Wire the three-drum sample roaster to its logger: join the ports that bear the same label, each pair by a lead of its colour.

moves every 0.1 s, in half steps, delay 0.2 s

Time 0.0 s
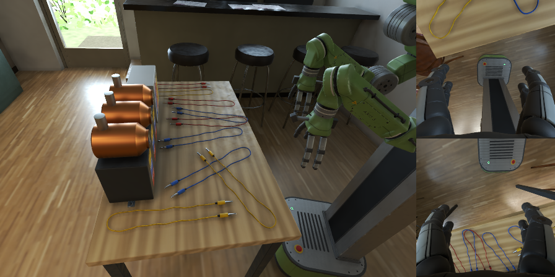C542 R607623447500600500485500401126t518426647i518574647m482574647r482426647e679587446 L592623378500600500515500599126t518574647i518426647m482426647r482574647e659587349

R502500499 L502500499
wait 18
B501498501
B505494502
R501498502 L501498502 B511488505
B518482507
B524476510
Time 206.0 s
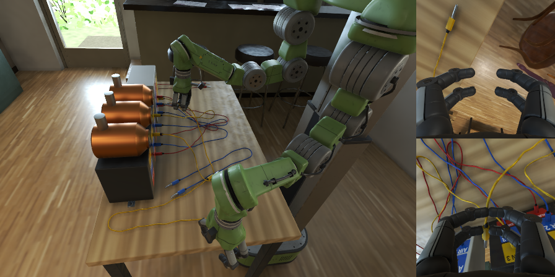C542 R480630447496600500481500402000t518500629i518511629m482512629r482489629e553595459 L518645305500600500559500420034t518524631i518475631m482475630r482525631e577603351

R496500615501484502500i500471477
R497512616501484502500
R494520616501484502500
R490532611503484500500
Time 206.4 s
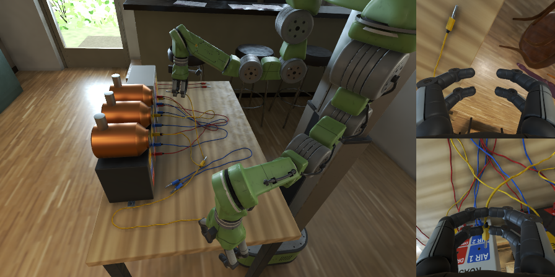C542 R477628470496600499492499400000t518500629i518511629m482512629r482489629e552591466 L518645305500600500559500420034t518525631i518475631m482475630r482525631e577603351

R484540607503484500500
R480552599501484502500
R475560593501484502500
R467564584501486502500
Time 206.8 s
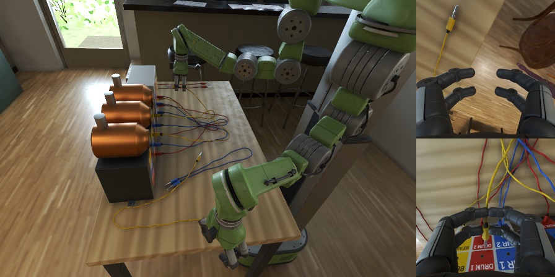C542 R474634493497600499504500400000t518500629i518511629m482512629r482489629e548592474 L518645305500600500559500420034t518525631i518475631m482475630r482525631e577603351

R459558572501488502500
R458542544501492502500
R463524519
R474510501
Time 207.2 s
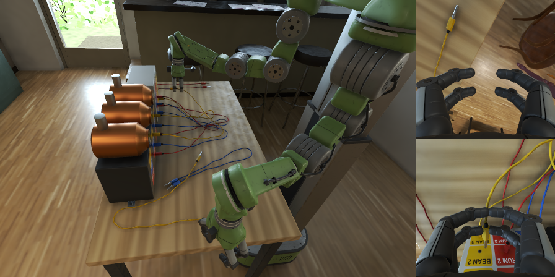C542 R466648512497600498515499401000t518500629i518511629m482512629r482489629e538594484 L518645305500600500559500420034t518524631i518475631m482475630r482525631e577603351

R486502496
hold
hold
R502498499
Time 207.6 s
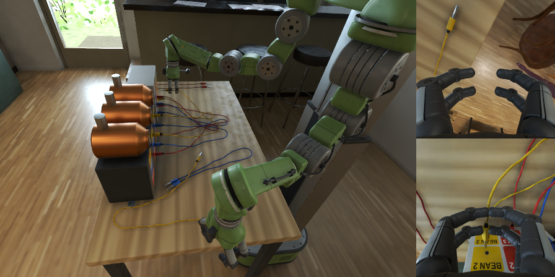C542 R461651513497600499516500401000t518500629i518511629m482512629r482489629e535594484 L518645305500600500559500420034t518525631i518475631m482475630r482525631e577603351

hold
hold
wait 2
R503498497
hold
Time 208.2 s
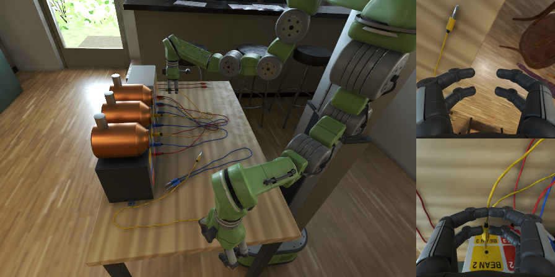C542 R461651513496600499516500401000t518500629i518511629m482512629r482489629e535594484 L518645305500600500559500420034t518525631i518475631m482475630r482525631e577603351

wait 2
R500498500
R496498498
R492496497501498502500
R489496496
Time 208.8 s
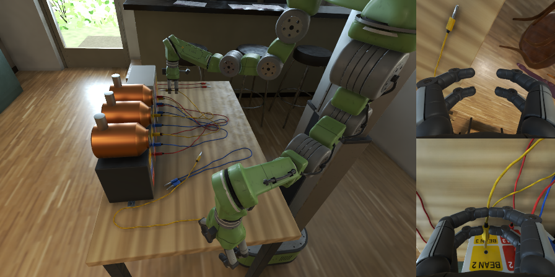C542 R461651513496600499516500401000t518500629i518511629m482512629r482489629e534594484 L518645305500600500559500420034t518525631i518475631m482475630r482525631e577603351

R490496498
R490498498
R490498498
R490496498
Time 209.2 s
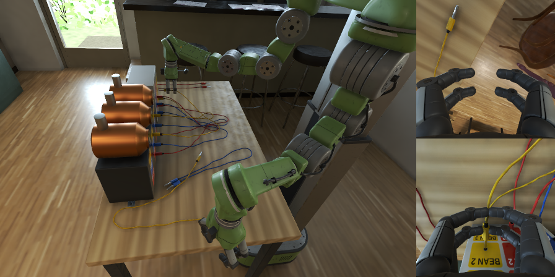C542 R459650512496600500517500401000t518500629i518511629m482512629r482489629e533593484 L518645305500600500559500420034t518524631i518475631m482475630r482525631e577603351

R492496497
R490498498
R490498498
R490498498
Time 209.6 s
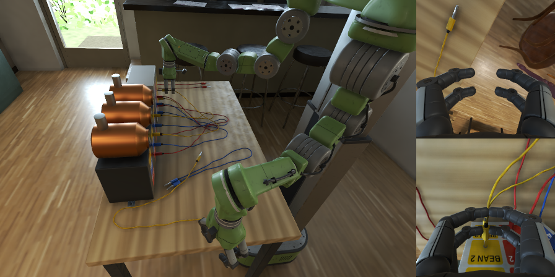C542 R457650512496600500517500401000t518500629i518511629m482511629r482489629e531592484 L518645305500600500559500420034t518525631i518475631m482475630r482525631e577603351

R490496498
R487496498500500503500
R487496498
R487498498500500503500
